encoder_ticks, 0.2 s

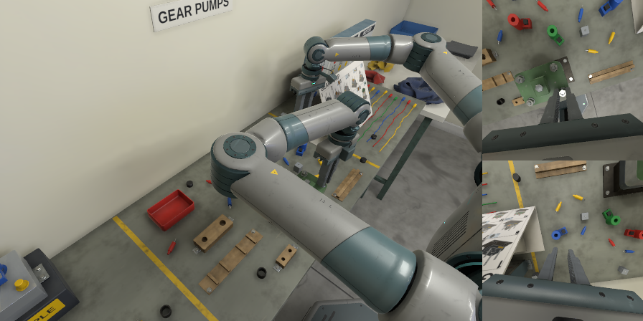R joints 103 46 -103 89 -81 86 59, 663 -323 171, 0 0 -100, 29 96 0, 27. L joints 95 5 -88 113 95 -90 98, 431 -88 160, 0 -1 -100, -18 -98 0, 16. Torso joints 716. Base. Camera 271 525 777, 45 -56 -69, -76 -65 4
3225,2566,872,3062,1128,3030,2718,27,3126,2107,1043,3337,3125,1027,3159,16,716,0,0,2048

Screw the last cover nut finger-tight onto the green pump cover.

3225,2565,872,3063,1127,3030,2719,27,3114,2109,1055,3338,3121,1012,2778,0,716,0,0,2048
